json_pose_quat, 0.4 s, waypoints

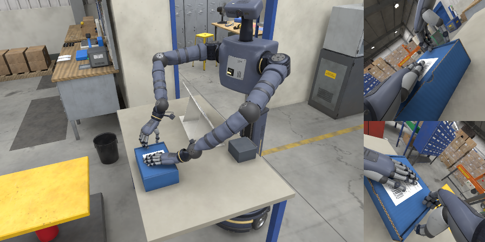R 625 -141 916, 1 0 -100, 100 7 1, 54, tips 15 12 125, 21 81 125, 4 82 125, -12 82 122, -28 84 109. L 658 0 849, 24 -30 -92, -59 71 -38, 32, tips 55 -104 75, 26 -145 95, 4 -156 99, -18 -147 95, -40 -123 85. Base. Camera 1185 844 1720, -53 -67 -51, -77 64 -5
{"right": {"position": [0.625, -0.141, 0.916], "rotation": [0.006, 0.681, 0.732, 0.004], "gripper": 0.054, "thumb": [0.015, 0.012, 0.125], "index": [0.021, 0.081, 0.125], "middle": [0.004, 0.082, 0.125], "ring": [-0.012, 0.082, 0.122], "little": [-0.028, 0.084, 0.109]}, "left": {"position": [0.658, 0.000, 0.849], "rotation": [0.063, -0.331, 0.923, -0.184], "gripper": 0.032, "thumb": [0.055, -0.104, 0.075], "index": [0.026, -0.145, 0.095], "middle": [0.004, -0.156, 0.099], "ring": [-0.018, -0.147, 0.095], "little": [-0.040, -0.123, 0.085]}, "base": [0.000, 0.000, 0.000]}

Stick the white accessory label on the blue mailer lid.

{"right": {"position": [0.625, -0.141, 0.910], "rotation": [0.000, 0.681, 0.732, -0.001], "gripper": 0.056, "thumb": [0.016, 0.013, 0.125], "middle": [0.004, 0.086, 0.127]}, "left": {"position": [0.626, 0.012, 0.840], "rotation": [0.059, -0.332, 0.925, -0.176], "gripper": 0.029, "thumb": [0.056, -0.104, 0.075], "index": [0.027, -0.142, 0.098], "middle": [0.005, -0.151, 0.105], "ring": [-0.018, -0.144, 0.099], "little": [-0.039, -0.123, 0.085]}}
